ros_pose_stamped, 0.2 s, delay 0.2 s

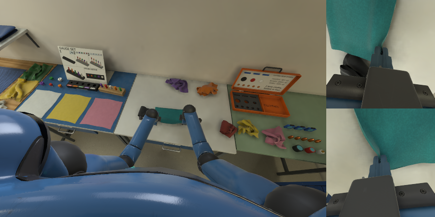R 528 -79 821, 9 0 -100, 100 0 9, 3. L 510 142 822, 30 0 -96, -96 0 -30, 3. Base. Head 10 58. Camera 98 12 1688, 52 9 -85, 17 -98 0
right_pose: {position: {x: 0.5285, y: -0.0788, z: 0.8214}, orientation: {x: 0.706, y: 0.707, z: 0.033, w: 0.033}}
right_gripper: {position: 0.0027}
left_pose: {position: {x: 0.5100, y: 0.1415, z: 0.8225}, orientation: {x: -0.699, y: 0.699, z: -0.106, w: 0.106}}
left_gripper: {position: 0.0031}
base: {forward: 0.0000, left: 0.0000, turn_left: 0.000}
head: {pan: 0.174, tilt: 1.013}

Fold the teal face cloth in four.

right_pose: {position: {x: 0.5419, y: -0.0793, z: 0.8587}, orientation: {x: 0.700, y: 0.702, z: 0.093, w: 0.093}}
right_gripper: {position: 0.0033}
left_pose: {position: {x: 0.5272, y: 0.1414, z: 0.8593}, orientation: {x: -0.698, y: 0.697, z: -0.117, w: 0.115}}
left_gripper: {position: 0.0053}
base: {forward: -0.0002, left: -0.0002, turn_left: 0.000}
head: {pan: 0.176, tilt: 1.013}
